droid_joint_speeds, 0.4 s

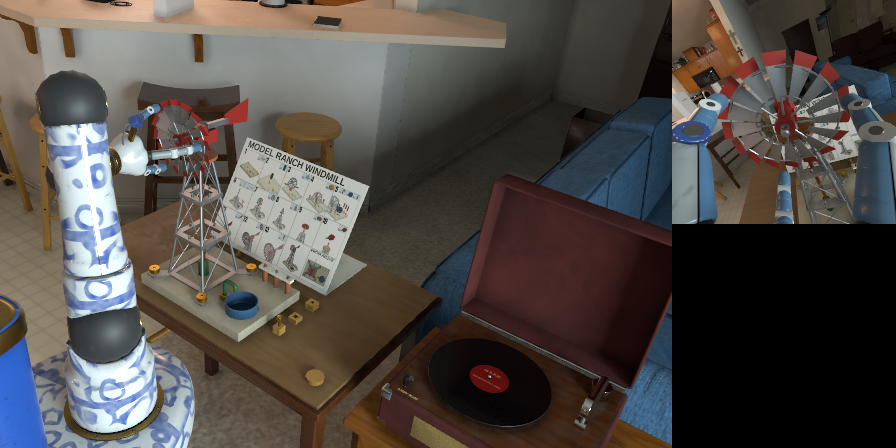R joints -46 12 4 128 -111 71 -75, 525 205 428, 98 -22 -4, -16 -59 -79, 138, tips 0 -77 148, 67 38 148, -67 39 148. Torso joints 538. Base. Camera -540 -582 1009, 81 29 -51, 39 -92 8

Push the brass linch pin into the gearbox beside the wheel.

[-0.01, 0.00, 0.01, 0.01, 0.04, 0.02, 0.01, 0.00, 0.000, 0.011, 0.001, -0.007, -0.005, 0.001, 0.008, -0.003, 0.001, 0.000, 0.000, 0.000, 0.000]
